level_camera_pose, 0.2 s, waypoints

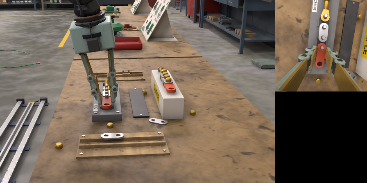R -102 388 1046, 14 98 12, 99 -15 6, 29. Camera 1303, 0 34 94, 100 0 0
R475597512514598512599485506029

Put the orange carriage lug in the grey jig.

R475597512515598511599484505037
